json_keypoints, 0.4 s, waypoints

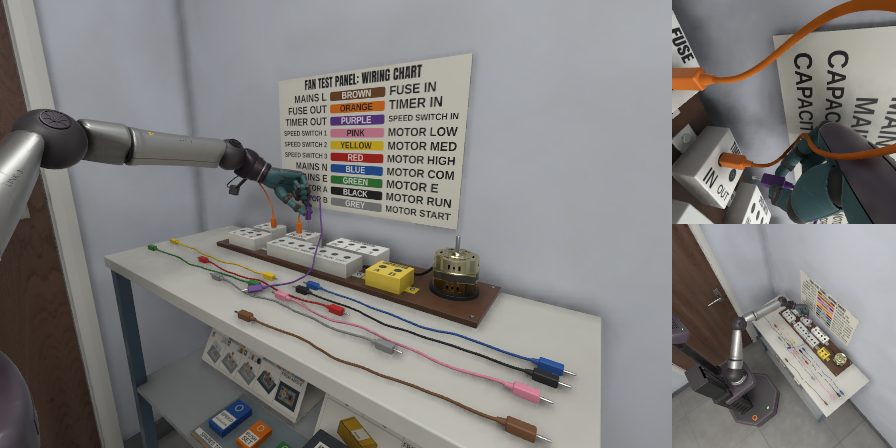R 753 48 112, 4 -73 -68, 100 0 6, 1, tips 16 36 124, 17 58 125, 7 45 63, -10 43 56, -22 42 51. Base. Camera 107 -543 302, 77 59 -25, 60 -80 0
{"arm": {"points": [748.4, 135.8, 194.5, 742.4, 48.4, 111.8, 763.2, 48.4, 113.0], "thumb": [15.6, 35.6, 123.9], "index": [16.6, 58.1, 125.1], "middle": [6.7, 44.9, 62.6], "ring": [-10.3, 42.9, 55.7], "little": [-21.8, 41.5, 51.0]}, "base": [0.0, 0.0, 0.000]}

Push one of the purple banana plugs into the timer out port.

{"arm": {"points": [748.2, 136.2, 174.7, 742.5, 49.0, 91.8, 762.9, 48.9, 93.0], "thumb": [16.0, 46.5, 120.2], "index": [18.0, 48.0, 121.5], "middle": [6.7, 44.9, 62.5], "ring": [-10.5, 43.2, 55.5], "little": [-21.3, 40.9, 51.7]}, "base": [-0.1, -0.1, -0.001]}
